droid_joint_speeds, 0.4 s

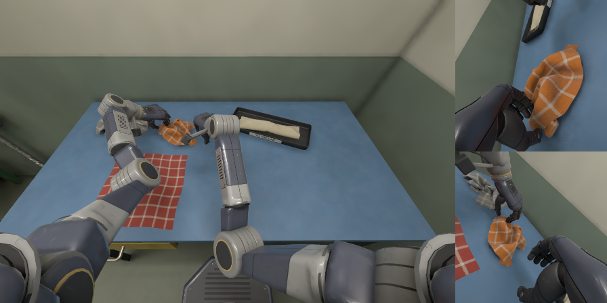R joints -60 46 46 80 -17 -63 -20, 579 101 964, 21 12 -97, 85 47 25, 50, tips 15 14 124, 21 79 125, 4 80 125, -12 81 122, -28 82 109. L joints 9 59 31 40 15 -76 -98, 700 311 902, 33 12 -94, -51 86 -7, 27, tips 15 -25 124, 21 -68 125, 4 -66 125, -12 -67 122, -28 -71 109. Torso joints 608. Base. Head 0 52. Camera 110 2 1462, 61 0 -79, 0 -100 0

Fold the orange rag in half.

[0.00, 0.00, 0.00, 0.00, 0.00, 0.00, 0.00, 0.48, 0.000, 0.000, 0.000, 0.000, 0.000, 0.000, 0.000, 0.000, 0.000, 0.000, 0.000, 0.000, 0.000, 0.000, 0.000, -0.01, -0.02, 0.00, 0.03, 0.00, -0.01, 0.00, 0.82, 0.000, -0.014, -0.002, 0.000, 0.012, -0.002, 0.000, 0.009, 0.000, 0.000, 0.022, 0.000, 0.002, 0.020, 0.000, 0.000, 0.000, 0.000, 0.000, 0.00, 0.00]
